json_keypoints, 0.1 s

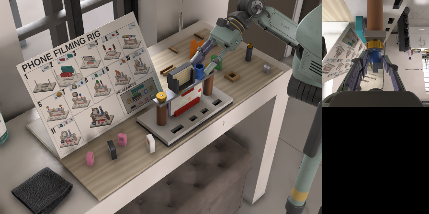R 541 112 170, -3 87 -49, -100 -3 0, 41. Base. Camera -235 953 1039, 56 -48 -68, -65 -76 0
{"arm": {"points": [544.8, 7.4, 229.3, 571.7, 112.6, 169.9, 510.9, 110.8, 170.2]}, "base": [0.0, 0.0, 0.000]}

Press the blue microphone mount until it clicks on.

{"arm": {"points": [544.8, 7.4, 229.8, 572.1, 112.6, 170.3, 510.4, 110.7, 170.7]}, "base": [-0.1, 0.0, 0.000]}
